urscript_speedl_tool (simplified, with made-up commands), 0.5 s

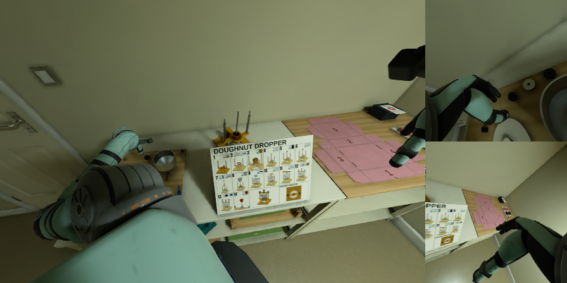R 300 172 160, 0 100 0, 79 0 61, 81, tips 13 -10 103, 18 89 104, 3 90 105. L -393 534 499, 0 100 0, 52 0 -85, 28, tips 13 -19 104, 17 -60 105, 4 -60 105. Base. Head 52 41. Camera 654, -3 69 73, 100 4 0

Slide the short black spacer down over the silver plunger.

right: speedl(in_tool([0.000, -0.001, 0.000, 0.00, 0.00, 0.00]), a=5)
right: rq_move(0)
right: set_thumb([0.000, 0.000, 0.000])
right: set_index([0.000, 0.000, 0.000])
right: set_middle([0.000, 0.000, 0.000])
left: speedl(in_tool([-0.206, -0.066, 0.086, 0.00, 0.00, -0.65]), a=5)
left: rq_move(167)
left: set_thumb([0.000, 0.000, 0.000])
left: set_index([0.000, 0.000, 0.000])
left: set_middle([0.000, 0.000, 0.000])
set_base([0.000, 0.000, 0.000])
set_head([0.00, 0.00])
